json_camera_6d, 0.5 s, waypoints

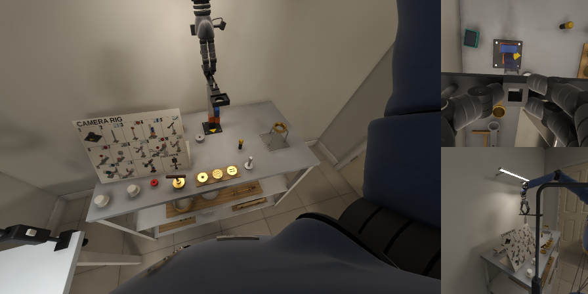R -56 -349 650, 4 67 74, 26 71 -66, 24, tips 0 -23 176, 15 23 178, -15 23 178. Base. Camera 658, 0 -62 -78
{"arm": {"position": [-0.056, -0.349, 0.650], "rotation": [0.966, -0.216, 0.143, 0.256, 0.709, -0.657], "gripper": 0.024, "thumb": [0.000, -0.023, 0.176], "index": [0.015, 0.023, 0.178], "middle": [-0.015, 0.023, 0.178]}, "base": [0.000, 0.000, 0.000]}

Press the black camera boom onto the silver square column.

{"arm": {"position": [-0.056, -0.337, 0.665], "rotation": [0.966, -0.217, 0.142, 0.255, 0.707, -0.659], "gripper": 0.009, "thumb": [0.000, 0.000, 0.167], "index": [0.015, -0.001, 0.168], "middle": [-0.015, 0.000, 0.168]}, "base": [0.000, 0.000, 0.000]}
